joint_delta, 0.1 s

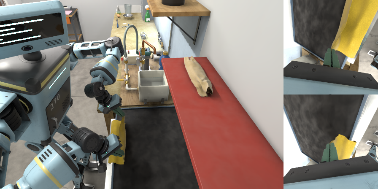R joints 99 68 -84 125 -108 64 -58, 469 -254 81, 46 26 -85, -74 -41 -53, 2. L joints 116 5 -101 109 67 -90 24, 435 -34 84, 53 7 -84, -83 -13 -54, 2. Torso joints 485. Base. Camera 590 -599 746, -6 74 -67, 100 9 0

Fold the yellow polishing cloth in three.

R483531500537469470518498 L501486490525477483539499 B500500500
